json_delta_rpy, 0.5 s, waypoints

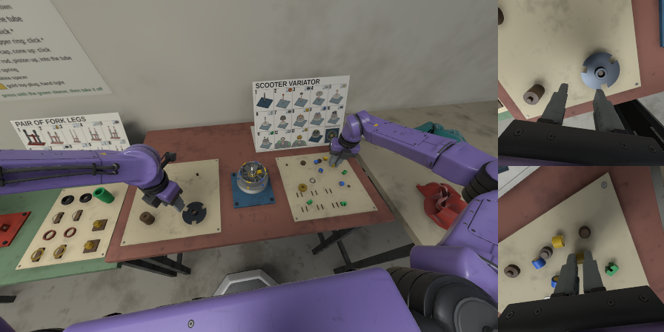R 522 -441 26, 0 0 -100, -33 -94 0, 13. L 390 190 101, 2 -1 -100, -51 -86 0, 42. Base. Head -9 53. Camera 124 -11 604, 60 -9 -79, -15 -99 0

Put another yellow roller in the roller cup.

{"right": {"position": {"x": -5.7, "y": 33.3, "z": 48.1}, "rotation": {"roll": 0.1, "pitch": 0.4, "yaw": 0.0}, "grip": 0.00}, "left": {"position": {"x": 0.1, "y": 0.0, "z": -0.1}, "rotation": {"roll": 0.1, "pitch": 0.0, "yaw": 0.1}}}
